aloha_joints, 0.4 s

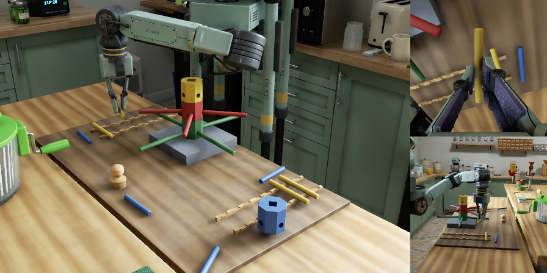R joints -37 107 70 119 65 97 -127, 570 -176 115, 0 -1 -100, 65 -76 1, 11. Torso joints 601. Base. Camera 1666 547 621, -84 -35 -43, -38 92 -1
[-0.649, 1.870, 1.227, 2.079, 1.138, 1.697, -2.225, 0.09, 0.601, 0.000, 0.000, 0.000]

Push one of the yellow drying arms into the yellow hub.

[-0.799, 1.878, 1.103, 1.956, 1.093, 1.853, -1.325, 0.05, 0.601, 0.000, 0.000, 0.000]
